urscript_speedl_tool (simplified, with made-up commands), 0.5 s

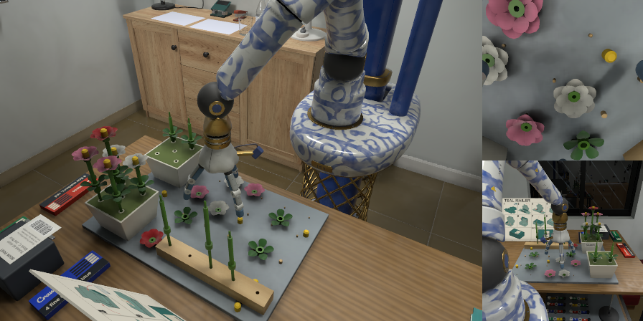R -54 580 645, 0 100 0, -42 0 -91, 142, tips 0 -82 147, 71 40 146, -71 41 147. Base. Camera 1426, 0 60 80, 100 1 0

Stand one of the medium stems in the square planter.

speedl(in_tool([-0.005, 0.026, -0.066, 0.00, 0.00, -0.07]), a=5)
rq_move(30)
set_thumb([0.000, 0.025, 0.001])
set_index([-0.024, -0.013, 0.000])
set_middle([0.022, -0.013, 0.000])
set_base([0.000, 0.000, 0.000])
